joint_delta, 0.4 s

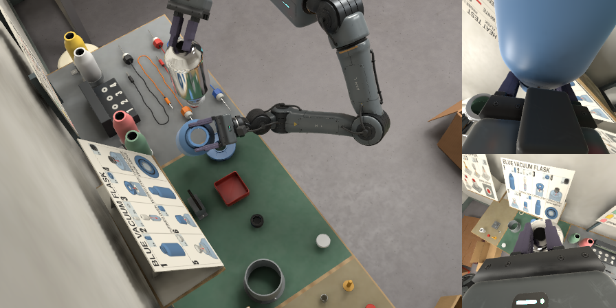R joints 134 4 -86 92 -69 -2 -26, 486 165 690, 66 42 -63, 55 -84 1, 27. L joints 8 51 -55 116 44 -8 -117, 526 198 312, 96 -26 11, 28 82 -50, 68. Torso joints 498. Camera 747 975 1627, -19 -44 -88, -84 53 -9

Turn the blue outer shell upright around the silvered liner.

R501500501500500499500489 L500501500500499499501491
